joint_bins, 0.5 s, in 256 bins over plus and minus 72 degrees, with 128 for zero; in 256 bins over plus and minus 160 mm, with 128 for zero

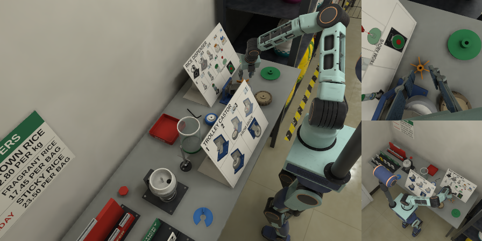R joints 76 55 56 107 -82 46 78, 482 -341 946, 21 -26 -94, -80 -60 -1, 44. Torso joints 442. Base. Camera 62 763 2046, 42 -46 -78, -84 -53 -13

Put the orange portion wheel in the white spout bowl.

124 131 125 126 125 127 131 81 128 128 128 128
